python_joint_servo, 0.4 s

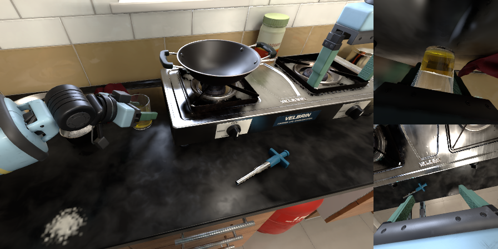R joints 149 64 -90 101 -74 112 -140, 466 -384 1048, -1 -1 -100, 0 -100 1, 110. L joints 109 33 -81 96 63 -40 -161, 646 23 881, 53 -62 -58, 76 65 1, 67. Torso joints 329. Base. Head -12 45. Camera 218 -17 1232, 69 -15 -71, -21 -98 0
right.servo_j([2.600, 1.124, -1.574, 1.757, -1.288, 1.951, -2.452])
right.gripper.move(0.110)
left.servo_j([1.897, 0.575, -1.419, 1.674, 1.093, -0.693, -2.802])
left.gripper.move(0.067)
torso.move(0.329)
base.move(0.000, 0.000, 0.000)
head.move(-0.211, 0.787)

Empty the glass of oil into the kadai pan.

left.servo_j([1.897, 0.577, -1.419, 1.674, 1.095, -0.692, -2.804])
left.gripper.move(0.059)
head.move(-0.209, 0.786)
